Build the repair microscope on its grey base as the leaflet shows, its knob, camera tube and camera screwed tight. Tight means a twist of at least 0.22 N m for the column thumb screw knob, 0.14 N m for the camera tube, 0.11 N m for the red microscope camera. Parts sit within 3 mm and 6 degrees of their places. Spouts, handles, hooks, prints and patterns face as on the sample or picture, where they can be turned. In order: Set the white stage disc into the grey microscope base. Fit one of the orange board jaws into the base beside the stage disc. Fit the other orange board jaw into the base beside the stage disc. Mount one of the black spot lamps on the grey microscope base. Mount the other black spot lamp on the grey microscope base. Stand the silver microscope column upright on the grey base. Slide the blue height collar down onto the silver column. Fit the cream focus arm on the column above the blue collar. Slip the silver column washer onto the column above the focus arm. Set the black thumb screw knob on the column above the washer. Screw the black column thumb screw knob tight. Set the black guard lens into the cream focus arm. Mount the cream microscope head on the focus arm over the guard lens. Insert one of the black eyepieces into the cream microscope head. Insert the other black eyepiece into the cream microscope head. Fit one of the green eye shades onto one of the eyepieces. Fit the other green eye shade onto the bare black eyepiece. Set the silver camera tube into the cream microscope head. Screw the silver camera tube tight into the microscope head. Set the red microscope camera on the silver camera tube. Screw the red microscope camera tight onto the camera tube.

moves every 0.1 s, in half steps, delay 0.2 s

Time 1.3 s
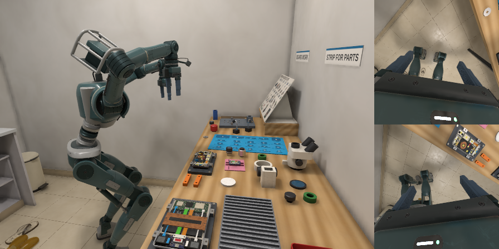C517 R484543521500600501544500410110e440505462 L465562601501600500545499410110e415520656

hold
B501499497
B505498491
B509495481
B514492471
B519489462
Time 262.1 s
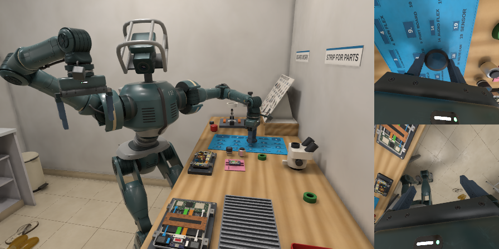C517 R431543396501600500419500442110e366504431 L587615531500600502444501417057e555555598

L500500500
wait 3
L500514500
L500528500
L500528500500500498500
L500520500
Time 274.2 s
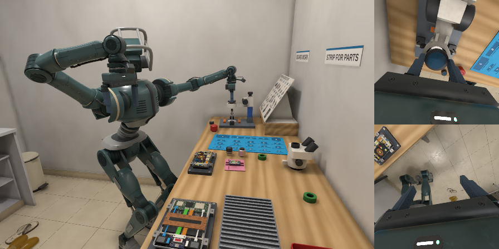C517 R443543442501600500443500418110e369504452 L581580638503600500481501402057e512549662

L500510500
hold
hold
hold
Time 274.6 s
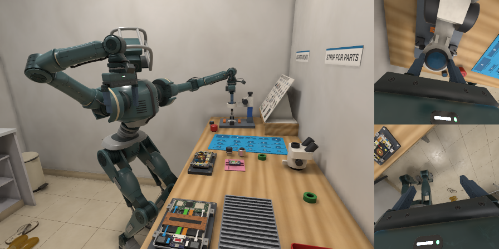C517 R443543442501600500443500418110e369504452 L581582638503600500480501402057e512550662

L500502502500500500510
L500500502500500500508
hold
hold
hold
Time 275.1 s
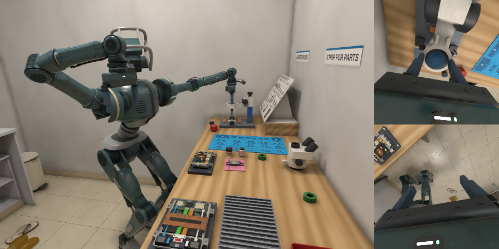C517 R443543442501600500443500418110e369504452 L581582639503600500480500402064e512550662

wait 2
L500482498
L500462498
L500440498
L498430498
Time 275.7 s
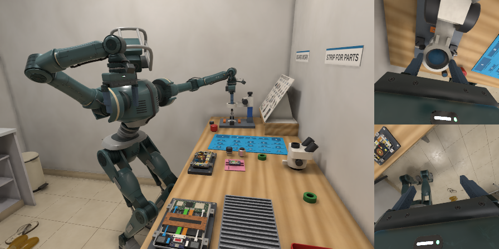C517 R443543442501600500443500418110e369504452 L581581638503600500480501402065e512549662

L500442498e515484485
Re500496500 L500464500e505476493
Re500498502 L500478502e498474498
L500480502e498478498
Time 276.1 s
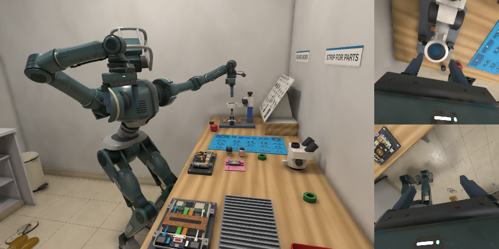C517 R443543442501600500443500418110e369504452 L581568638503600500480500402065e515547659

hold
hold
hold
hold
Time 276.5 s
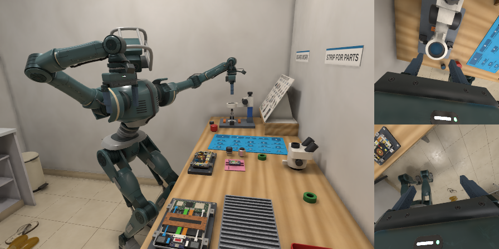C517 R443543442501600500443500418110e369504452 L581564638503600500480501402065e515543658

B504499496
B514496488
B527493476
B540490464
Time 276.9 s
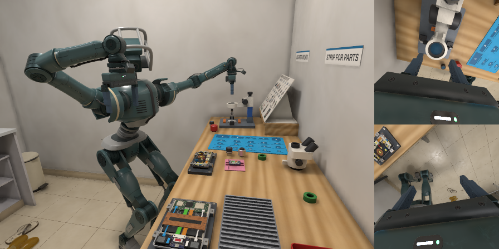C517 R443543442501600500443500418110e369504452 L581565638503600500480500402065e516543658

B550487455
B557484449
B561482445
B561482445
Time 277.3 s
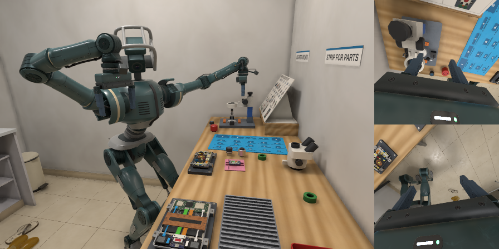C517 R441543428501600500436500424110e369504446 L598565610503600499471500404065e535543637

B558484448
B551486453
B542488461
B530492472
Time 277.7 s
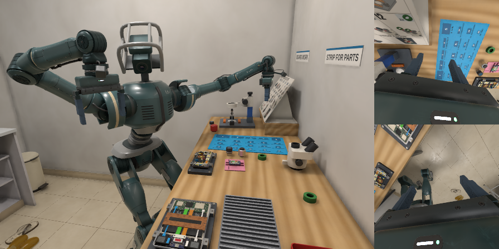C517 R437543405501600500424500435110e368504434 L620565560503600499456501410065e562543597

B517496484
hold
hold
hold
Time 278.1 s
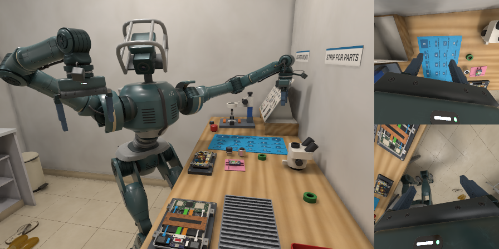C517 R432544393501600500419501442110e366504428 L629565531503600500448501414065e574543573

hold
hold
hold
L498506480500498500540
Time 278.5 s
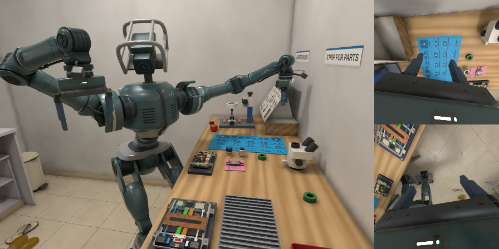C517 R432543394501600500419500442110e366504429 L628565532503600499448501414065e573543573

L495514456500494500540
L493522428500492502540
L492526412500490502534
L490530402500488500500
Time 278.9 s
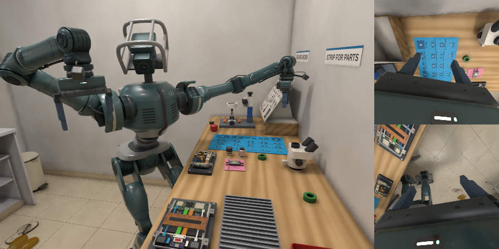C517 R432543394501600500419500442110e366504429 L628567526503600499451501413081e574543572

L489530400500488500500
L489530400500490502500
L490530402498490502500
L490530402498488500500
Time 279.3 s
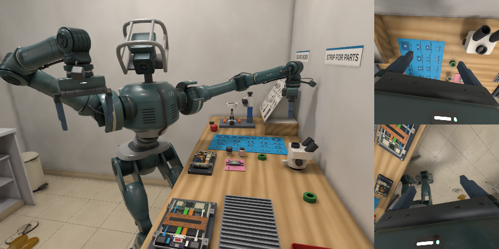C517 R432543394501600500419500442110e366504429 L626573505502600500458501409110e578538562

L490530402500488500500e509482427
L490530402500488500500
L491528408500490500500
L494522430498492500500
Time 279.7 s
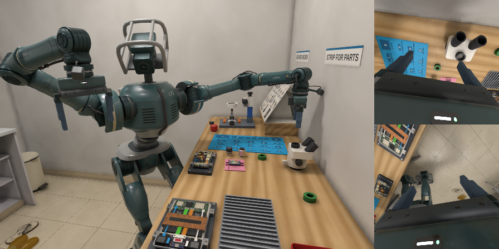C517 R432543394501600500419500442110e366504429 L624579484501600500466500406110e581535547

L497512456
L499506478500498500500
L498504488500498500500
L499502494
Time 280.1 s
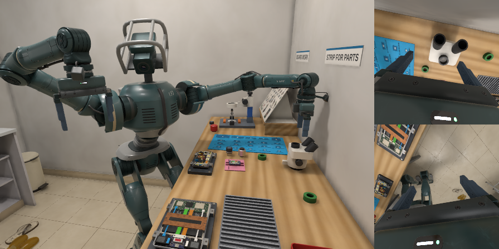C517 R432543394501600500419500442110e366504429 L623583471500600500470500405110e581534534

hold
hold
L500500498
hold
hold
